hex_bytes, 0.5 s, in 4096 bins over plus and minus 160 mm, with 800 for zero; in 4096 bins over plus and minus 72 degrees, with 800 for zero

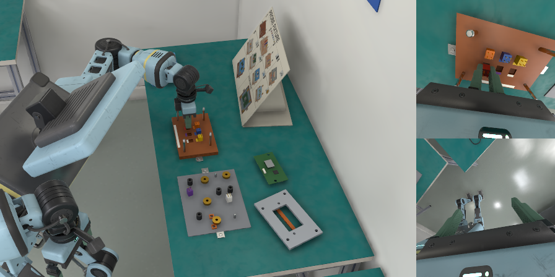R -287 990 620, 0 100 0, -29 0 -96, 110. L -69 1295 1406, 0 100 1, 18 0 -98, 15. Base. Camera 1337, 0 70 72, 100 0 0

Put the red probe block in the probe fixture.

80080080080080080000080080185F800800800FFF800800800
